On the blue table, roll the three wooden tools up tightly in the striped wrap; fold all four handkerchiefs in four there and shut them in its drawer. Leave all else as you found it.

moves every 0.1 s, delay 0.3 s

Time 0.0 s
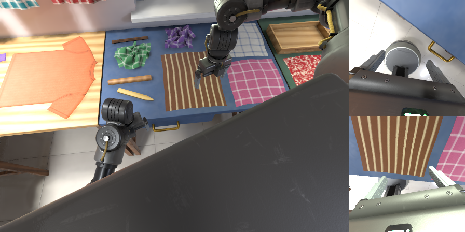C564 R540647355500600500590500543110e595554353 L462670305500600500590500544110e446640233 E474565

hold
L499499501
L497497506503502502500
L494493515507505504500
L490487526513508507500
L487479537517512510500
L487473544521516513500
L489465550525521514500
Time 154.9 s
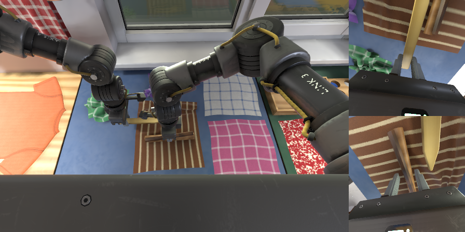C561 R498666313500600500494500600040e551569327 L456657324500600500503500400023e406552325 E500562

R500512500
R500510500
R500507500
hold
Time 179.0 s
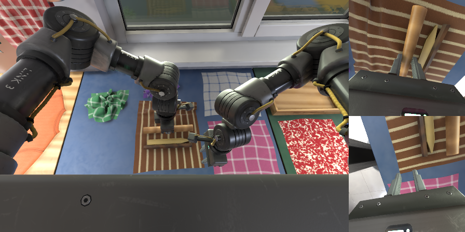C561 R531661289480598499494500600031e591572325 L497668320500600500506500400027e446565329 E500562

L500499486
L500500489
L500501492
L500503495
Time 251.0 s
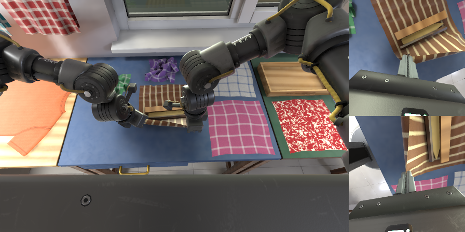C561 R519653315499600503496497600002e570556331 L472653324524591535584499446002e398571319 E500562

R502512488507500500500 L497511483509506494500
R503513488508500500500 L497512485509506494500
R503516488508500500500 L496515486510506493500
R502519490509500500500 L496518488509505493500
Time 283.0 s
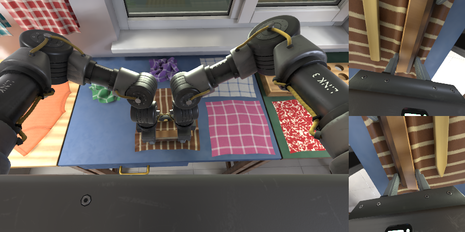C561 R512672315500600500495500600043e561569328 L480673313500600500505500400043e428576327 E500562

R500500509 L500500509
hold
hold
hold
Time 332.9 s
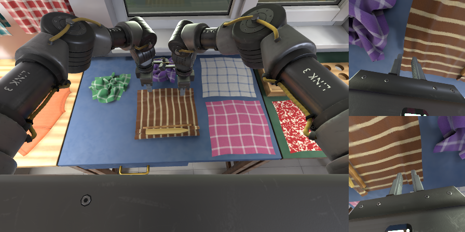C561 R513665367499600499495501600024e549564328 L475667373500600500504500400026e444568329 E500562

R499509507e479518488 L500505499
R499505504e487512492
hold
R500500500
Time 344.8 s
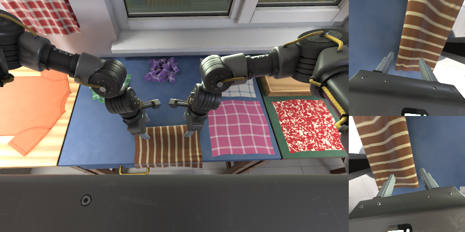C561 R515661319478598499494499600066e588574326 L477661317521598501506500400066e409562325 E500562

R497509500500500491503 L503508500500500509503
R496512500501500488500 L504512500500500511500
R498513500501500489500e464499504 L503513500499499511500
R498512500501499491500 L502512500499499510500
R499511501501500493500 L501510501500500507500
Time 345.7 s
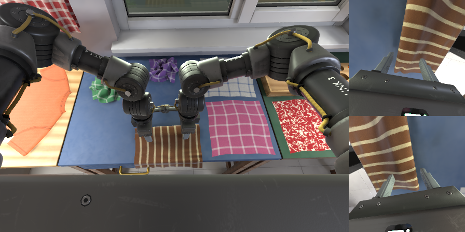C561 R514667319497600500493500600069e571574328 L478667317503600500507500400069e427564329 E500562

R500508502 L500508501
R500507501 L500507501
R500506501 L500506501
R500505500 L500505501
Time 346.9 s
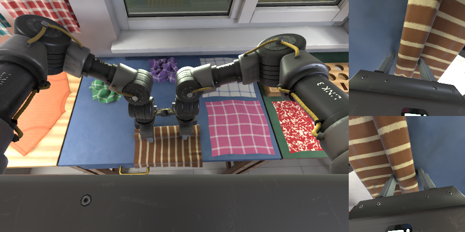C561 R513674320499600500493500600058e568578326 L478674318500600500507500400062e429569328 E500562

hold
R500500500500500500496 L500500500500500500496
hold
R500500500500500500496 L500500500500500500496
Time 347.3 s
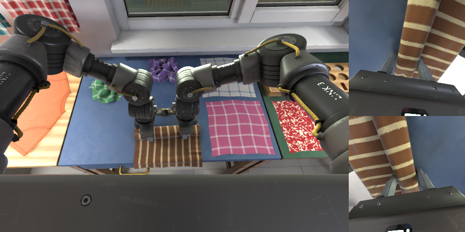C561 R513674320499600500493500600054e568578326 L478674318500600500507500400054e429569328 E500562

hold
R500500500500500500496 L500500500500500500496
hold
R500500500500500500496 L500500500500500500496
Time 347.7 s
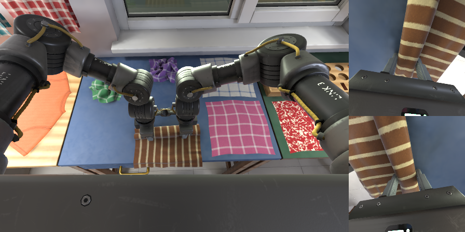C561 R513674320499600500493500600047e568578326 L478674318500600500507500400047e429569328 E500562

hold
R500500500500500500496 L500500500500500500496
hold
R500500500501500500496 L500501500500501500496
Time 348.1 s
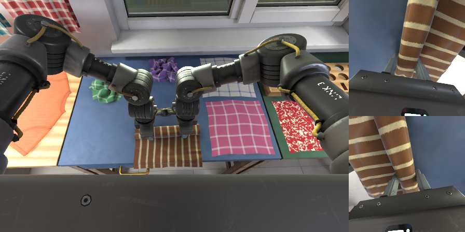C561 R513674320499600500493500600044e568578326 L478674318500600500507500400043e429569328 E500562

Le504497501
R500500500500500500496 L500501500500500500496
hold
R500501501500500500496 L500501500500500500496
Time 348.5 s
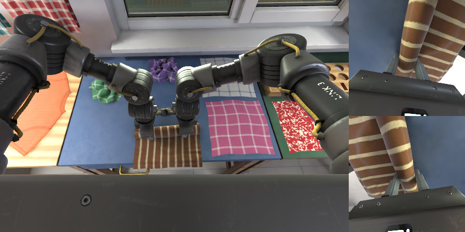C561 R513674320499600500493500600039e568578327 L478673318501600500507500400040e429569328 E500562

hold
hold
R500501500500500500496
L500501500500500501496
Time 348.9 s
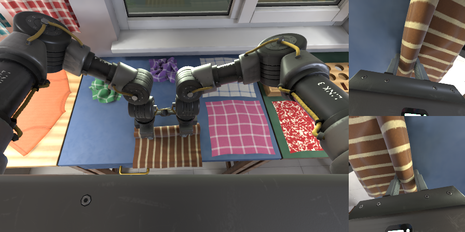C561 R513673320499600500493500600035e568578327 L478673318501600500507500400037e430567329 E500562

R500501500500500499496 L500501500500500501496
hold
R500501501500500500496 L500502501500500500496
R500502500
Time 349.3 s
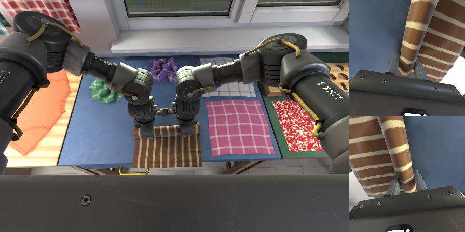C561 R513673320499600500493500600033e568578327 L478673318500600500507500400034e430567329 E500562

L500502500
hold
hold
hold
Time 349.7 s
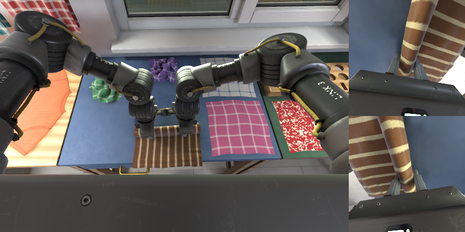C561 R514673320499600500493500600032e568578327 L478673318500600500507500400034e430567329 E500562

hold
hold
hold
hold
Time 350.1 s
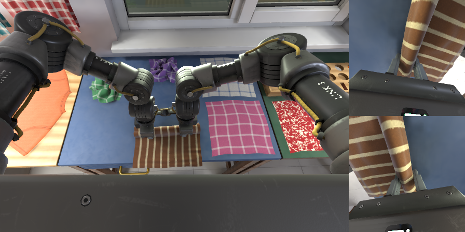C561 R513673320499600500493500600032e568578327 L478673318500600500507500400034e430567329 E500562

hold
hold
hold
R500502500500500500506
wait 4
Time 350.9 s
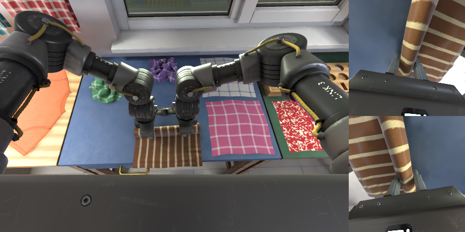C561 R513673320499600500493500600032e568578327 L478673318500600500507500400034e430567329 E500562

R500501501 L500501500
R500499501 L500499501
R500498501 L500497501
R500497501500500500506 L500497501500500500496
R501497501500500500506 L500497501501500500506
R501497501 L500497500501500500506
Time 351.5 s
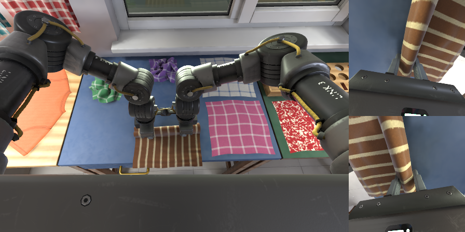C561 R513673320499600500493500600031e568578327 L478673318500600500507500400033e430567329 E500562

R500498501501500499506 L500497500500500500500
L500499500500500500506
R500500500500501500506
L500500500500500500506
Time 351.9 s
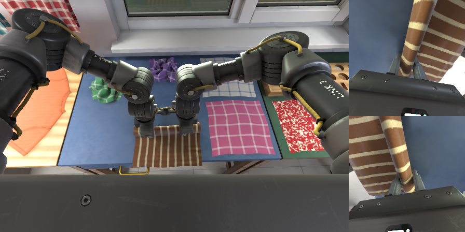C561 R514672320499600500493500600029e569577327 L478671318500600500507500400030e430566329 E500562

hold
hold
hold
hold
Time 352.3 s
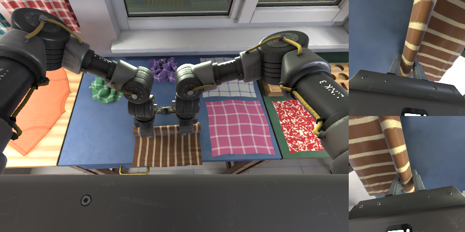C561 R514671321499600500493500600028e568577327 L478671318500600500507500400030e430566329 E500562

hold
hold
hold
hold
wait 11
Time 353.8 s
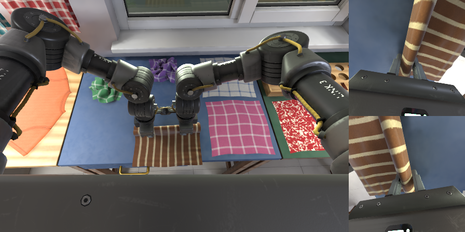C561 R514671321499600500493500600028e568577327 L478671318500600500507500400029e430566329 E500562

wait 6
R500499500
R500498500 L500499500
R500497501 L500497500
R500495501 L500495500
R500494501 L500494501500500500506
R500494501500500500506 L500495501500500500506
R500495501 L500495501
R500495501 L500496501
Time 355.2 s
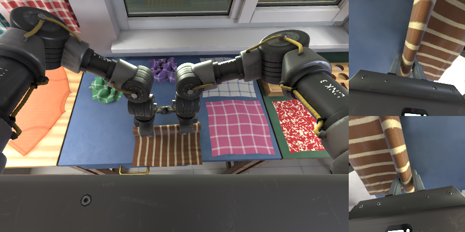C561 R514670321499600500493500600027e568576327 L478670318500600500507500400028e430565329 E500562

L500496501
R500498500
hold
hold
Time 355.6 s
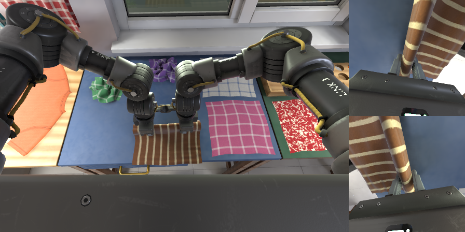C561 R513668321499600500493500600027e569575327 L478668319500600500507500400027e429564329 E500562

hold
hold
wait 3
L500499499500500500506
hold
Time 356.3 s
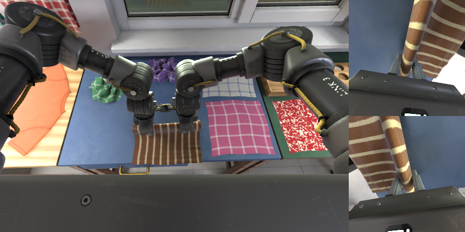C561 R513668321499600500493500600027e569574328 L478668319500600500507500400027e429563329 E500562

hold
L500500500
hold
hold
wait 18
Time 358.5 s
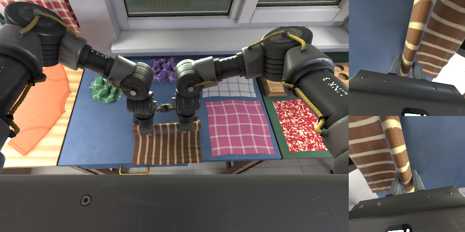C561 R513668321499600500493500600027e569574328 L478668319500600500507500400027e429563329 E500562

hold
hold
hold
hold
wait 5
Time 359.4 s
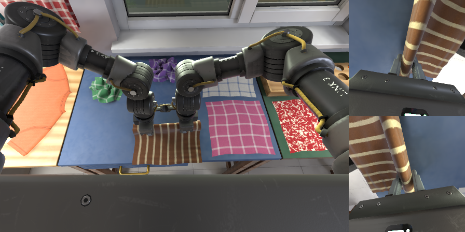C561 R513668321499600500493500600027e569574328 L478668319500600500507500400027e429563329 E500562

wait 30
R500499500500500500506
hold
hold
hold
hold
hold
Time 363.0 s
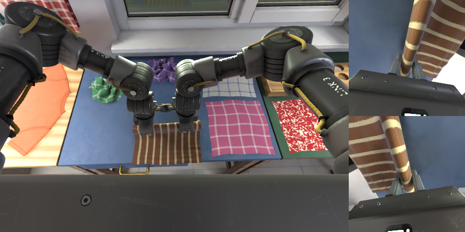C561 R513668321499600500493500600027e569574328 L478668319500600500507500400027e429563329 E500562

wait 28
R500493508 L500492508
R499485516e499483504 L499485517
R499478524e496468507 L499478525
R499476527e496468506 L498476526
R499474529e497471505 L498474529
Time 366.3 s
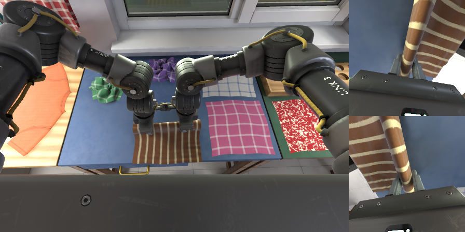C561 R513666323499600500493500600027e569574328 L478666321500600500507500400027e429563330 E500562

R499473530 L498474530
R499473532 L499473532500500500506
R499472535 L499471535
R498472537 L498471537
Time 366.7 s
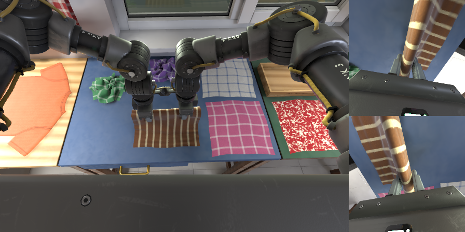C561 R513657334499600500493500600027e568562330 L478657331500600500507500400027e427554330 E500562

R498472537 L497472537
R498473536e485472501 L498474536e507478499
R499475534e484472500 L499476534e509480499
R499479531e483479498 L499479530
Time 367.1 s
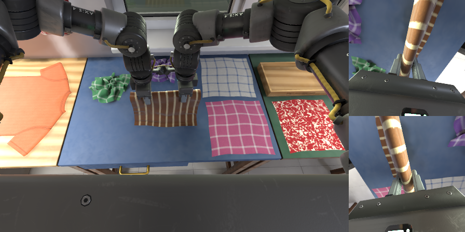C561 R512646348499600500493500600027e566554331 L477646345500600500507500400027e426546330 E500562

R499482528501500500500 L499481528
R499486523 L499485523
R499489518 L499490518
R500496508 L499496508
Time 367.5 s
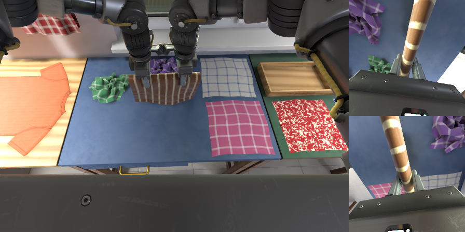C561 R512637361499600500493500600027e560544331 L476637359500600500507500400027e430539330 E500562

R500501499 L500501499
R501507490 L501507490
R501510484 L501510484
R501513478 L501513478
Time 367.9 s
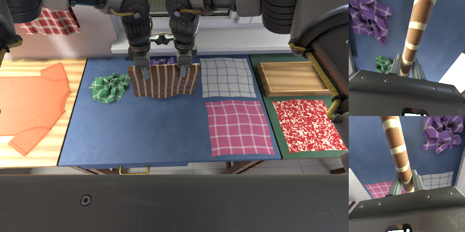C561 R511634367499600500493500600027e556542330 L476634364500600500507500400027e433537330 E500562

R501515474 L501514474
R501517471 L501517471
R502518470 L501519470
R502521469 L502521468
